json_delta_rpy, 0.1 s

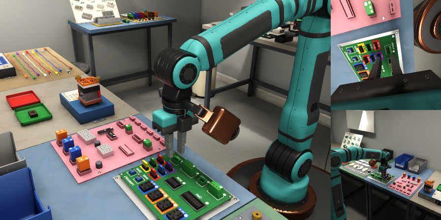R 585 131 59, 0 0 -100, -96 -26 0, 26. Camera 838 751 512, -31 -84 -45, -94 34 0

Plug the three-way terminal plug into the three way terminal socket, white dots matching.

{"arm": {"position": {"x": 7.9, "y": -22.9, "z": -0.5}}}
